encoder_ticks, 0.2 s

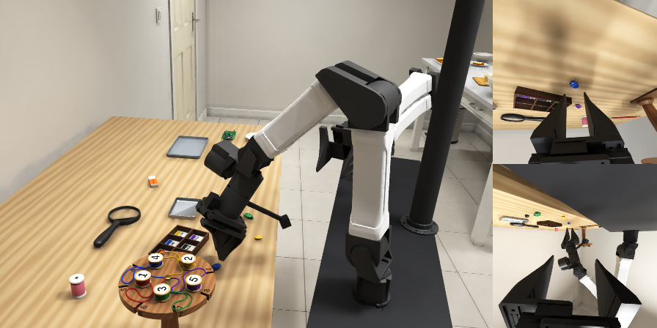R joints 55 -65 176 -6 82 4, 183 -78 131, 43 86 -27, -88 47 10, 75. L joints 17 7 131 21 113 44, 376 241 45, 44 27 -86, -52 85 1, 32. Camera 121 993 609, 24 -88 -41, -96 -28 3
2673,1310,4054,1983,2980,2091,75,2244,2122,3536,2291,3331,2549,32

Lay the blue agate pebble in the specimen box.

2673,1310,4054,1983,2980,2091,75,2238,2148,3543,2253,3329,2544,32
